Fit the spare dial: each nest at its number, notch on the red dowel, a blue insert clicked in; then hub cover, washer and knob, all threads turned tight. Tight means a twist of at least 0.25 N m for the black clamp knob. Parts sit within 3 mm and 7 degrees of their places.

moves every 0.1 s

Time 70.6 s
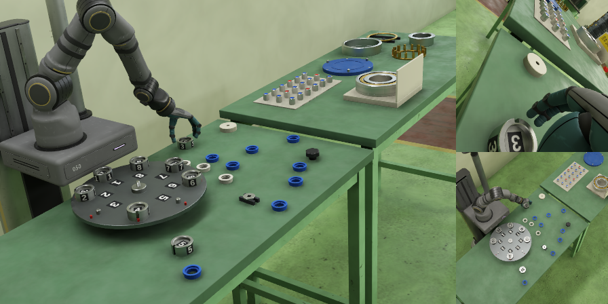C524 R448685705500600500590500543059t513504604i520576605m505575605e408572653

R499513499t499506500i500496500m501495500
Ri500496500m501495500
Rt500505500i500496500m500495500
Rt500505500i500495500m500495500
Rt500499500m500501500
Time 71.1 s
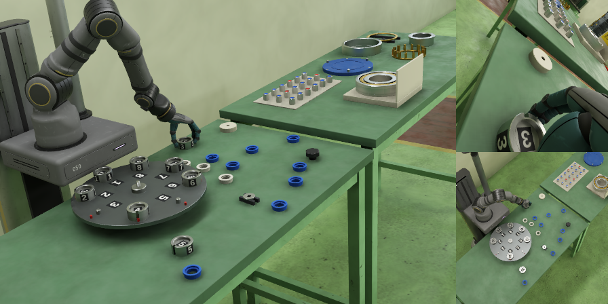C524 R448689705500600500590500543047t512509604i520570605m505569605e411575653

Rt500505500i500498500m500498500
Rt501518497i499493499m500492498
Rt503530493i499487498m499485496
Rt503533491i499484498m499484496
Rt503533491i499483498m500483496
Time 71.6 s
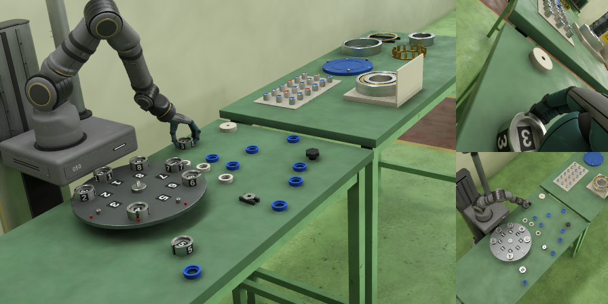C524 R448689705500600500590500543044t512512604i520569605m505568605e411575652

hold
Ri498482497
R500498499
R500496499
R500490499
R501483498500501499500e485485505
